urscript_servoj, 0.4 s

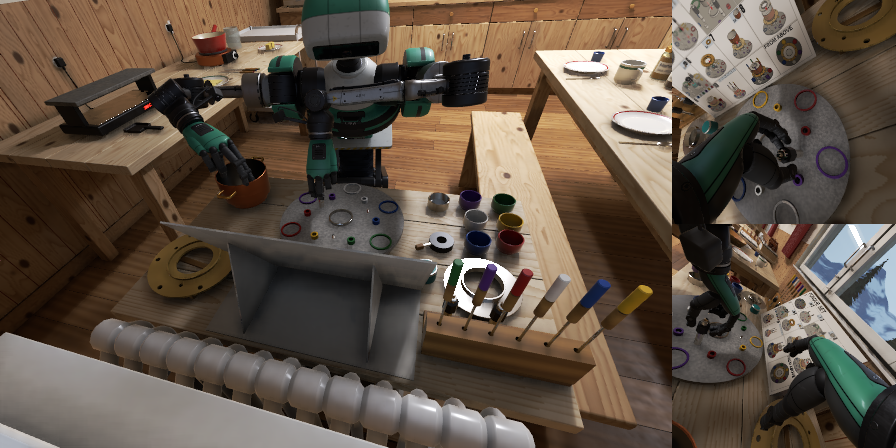R joints 135 84 -94 112 123 -59 -30, 545 -251 886, 14 21 -97, 55 79 26, 96, tips 15 -12 123, 23 106 124, 6 106 125, -10 40 67, -21 39 60. L joints 132 16 -95 112 84 -86 99, 452 -72 785, -26 -2 -97, -97 -3 26, 31, tips 15 -24 124, 24 -69 125, 6 -70 126, -10 -40 66, -21 -39 60. Torso joints 58. Base. Camera 1123 77 1261, -73 -12 -67, -10 99 -7
servoj([2.3507, 1.4716, -1.6333, 1.9533, 2.1434, -1.0222, -0.5294]) # right
rq_move(0) # right
set_thumb([0.015, -0.012, 0.123]) # right
set_index([0.023, 0.106, 0.124]) # right
set_middle([0.006, 0.106, 0.125]) # right
set_ring([-0.010, 0.040, 0.067]) # right
set_little([-0.021, 0.039, 0.060]) # right
servoj([2.3018, 0.2757, -1.6497, 1.9601, 1.4663, -1.5079, 1.7267]) # left
rq_move(173) # left
set_thumb([0.015, -0.024, 0.124]) # left
set_index([0.024, -0.069, 0.125]) # left
set_middle([0.006, -0.070, 0.126]) # left
set_ring([-0.010, -0.040, 0.066]) # left
set_little([-0.021, -0.039, 0.060]) # left
set_torso([0.058])
set_base([0.000, 0.000, 0.0000])

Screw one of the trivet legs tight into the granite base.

servoj([2.3518, 1.4721, -1.6325, 1.9538, 2.1440, -1.0227, -0.5289]) # right
set_ring([-0.010, 0.040, 0.066]) # right
servoj([2.3053, 0.2472, -1.6538, 1.9049, 1.5380, -1.5486, 1.8297]) # left
rq_move(241) # left
set_thumb([0.016, -0.044, 0.119]) # left
set_index([0.022, -0.058, 0.123]) # left
set_middle([0.006, -0.057, 0.122]) # left
set_ring([-0.010, -0.040, 0.064]) # left
set_little([-0.021, -0.039, 0.058]) # left
set_base([0.000, 0.000, 0.0002])
